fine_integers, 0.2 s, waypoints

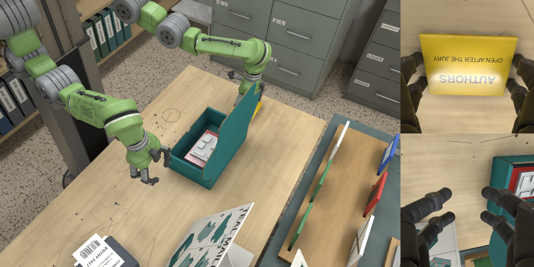R 530 -232 144, 10 21 -97, -1 98 21, 36, tips 18 -27 146, 18 26 147, -18 26 147, -18 -25 146. L 598 240 15, 0 0 -100, 0 100 0, 111, tips 19 64 149, 18 -63 148, -18 -63 148, -18 63 148. Base. Camera 900 -616 934, -32 55 -77, 85 52 1
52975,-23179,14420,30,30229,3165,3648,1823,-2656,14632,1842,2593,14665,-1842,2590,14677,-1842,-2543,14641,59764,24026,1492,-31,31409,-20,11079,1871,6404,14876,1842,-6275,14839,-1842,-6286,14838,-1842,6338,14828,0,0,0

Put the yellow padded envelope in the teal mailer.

53016,-23149,14412,29,30233,3162,3697,1823,-2630,14626,1842,2628,14673,-1842,2556,14707,-1842,-2578,14649,59691,24134,1710,-22,31425,6,9399,1871,5884,14971,1842,-5085,15048,-1842,-5115,15045,-1842,5111,15049,-4,2,0
